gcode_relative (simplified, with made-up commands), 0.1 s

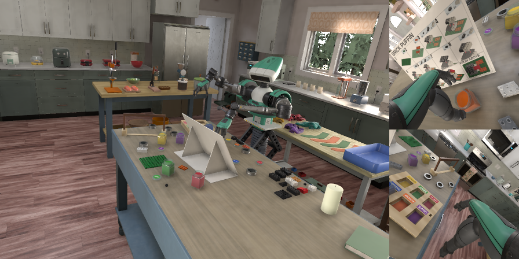R 442 -274 241, 0 0 -100, 100 -1 0, 96, tips 15 -12 123, 23 106 124, 6 106 125, -10 40 66, -21 39 60. L 608 329 110, 0 0 -100, -92 -40 0, 74, tips 15 -2 125, 24 -91 125, 6 -91 126, -10 -41 66, -21 -39 59. Base. Camera 1552 1738 770, -44 -83 -34, -89 44 8

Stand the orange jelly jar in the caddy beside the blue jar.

T2 G91 G1 X-1.6 Y-0.8 Z-10.2 A0.0 B0.0 C0.0 S74.1
